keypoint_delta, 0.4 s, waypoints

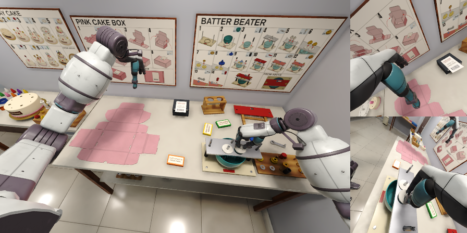R 326 578 350, -2 100 1, -93 -2 37, 0, tips 22 45 153, 24 71 155, 9 56 78. L -199 400 665, 0 100 0, -12 0 -99, 119, tips 21 13 152, 30 -130 154, 6 -130 154. Base. Camera 748, 0 73 68, 100 0 0

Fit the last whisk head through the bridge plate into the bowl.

R499506500500501500500501500t501510497i502489496m500500500 L500500500 B500500500
